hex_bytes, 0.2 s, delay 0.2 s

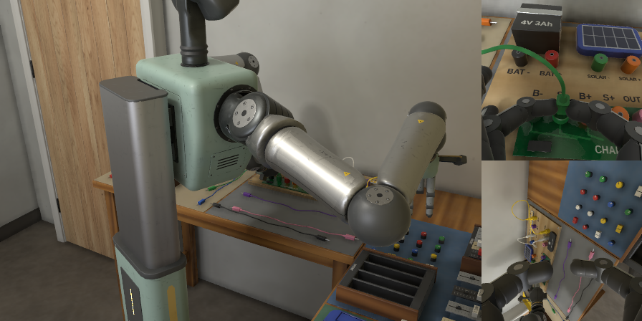R 428 564 1165, 21 70 68, -10 71 -70, 16, tips 0 -18 129, 23 102 129, 0 16 130, -23 102 129. L 121 802 1720, 43 53 73, 85 1 -52, 6, tips 0 13 129, 23 -77 145, 0 -11 131, -23 -77 145. Base. Camera 849, -1 40 92, 100 3 0

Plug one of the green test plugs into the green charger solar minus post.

800800800800800800E0780080080080080080080080080080080080082C801801800800800FFF8008CC8818008008008006D98ED800800800800800800
